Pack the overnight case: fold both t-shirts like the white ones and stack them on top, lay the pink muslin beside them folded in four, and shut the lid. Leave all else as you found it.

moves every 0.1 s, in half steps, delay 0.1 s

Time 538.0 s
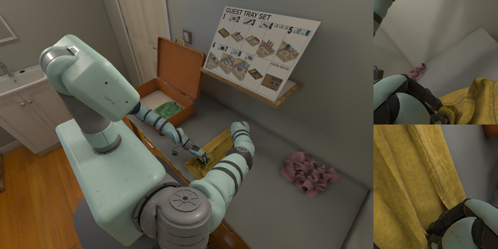C546 R565703408555584499454531583000t514541601i519546605m507545605e536626328 L509701371526592470411535529000t514464603i518453606m502456604e419639423

R500496494i496474485
L501498496
hold
hold
hold
L504498490
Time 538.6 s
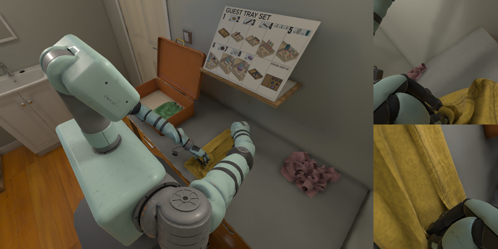C546 R565703408555584499454532583000t514541601i519546605m507545605e536626328 L510701371526592470411535529000t514464603i518453606m502456604e419640423

R497494497501500501500 L509498484t505466479
R497492497504500504500t503521488i497480490m497491494 L508498488504500504500t503474486i498522489m502508496
R499492499507502507500t500504498i498492496m497497497 L503498494510500507500t500491496i499509496m502501499
R499494499509502508500t499488503i499504500m498505500 L500496497512500508500t499507501i500498499m501494501
R496496499510500509500t500489503i499502500m499503500 L499494499510500509500t499506501i500499499m501497500
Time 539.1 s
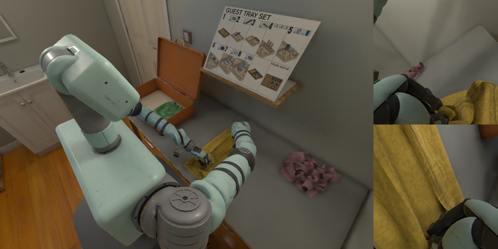C546 R565703409551586501453527584000t512541601i518546606m504546605e538626326 L511701369523594474410531531000t514465603i518452606m503454605e420641421

R494496497510500509500t501482503i499507499m499508500 L499494499512500511500t499511501i500494499m501493500
R496494499512500508500t501492501i500503500m499503500 L497492500512500511500i500496500m500496500
R496494499512500508500t500492500i500507500m500507500 L496492502510500509500t500508500i500493500m500493500
R493496502510500509500t500498500i500503500m500503500 L496494504512500508500t500503500i500497500m500497500
R486496509510500509500t500496500i500505500m500505500 L492494506513500509500t500503500i500496500m500496500
